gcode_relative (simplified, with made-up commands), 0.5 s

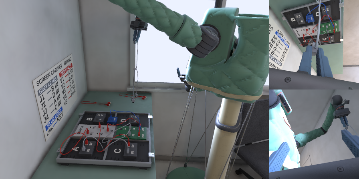R 244 -191 1178, 20 47 86, 98 -15 -14, 110. L 534 91 1429, 1 44 -90, -100 4 0, 11. Base. Camera -108 1272 1664, 44 -80 -41, -88 -48 1

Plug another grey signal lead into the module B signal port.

T1 G91 G1 X0.4 Y0.0 Z-0.1
T2 G91 G1 X-3.6 Y-32.3 Z-18.9 A-0.3 B0.0 C-36.4 S0.0
